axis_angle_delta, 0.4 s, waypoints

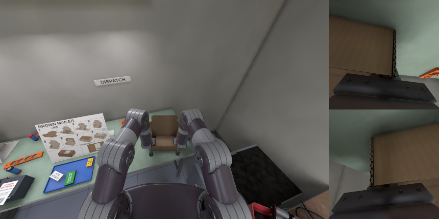R 515 -106 24, 58 0 -82, 0 100 -1, 14. L 508 115 27, 60 0 -80, 0 100 0, 13. Base. Camera 21 1 845, 72 0 -69, 1 -100 0

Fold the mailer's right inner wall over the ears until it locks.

right position: 0.2 -0.1 -0.1; rotation: 0.03 -1.00 -0.06 2.1; gripper: 1.2
left position: 0.2 0.1 -0.2; rotation: 0.14 -0.97 -0.19 1.0; gripper: 0.4
base: 0.0 0.0 0.0
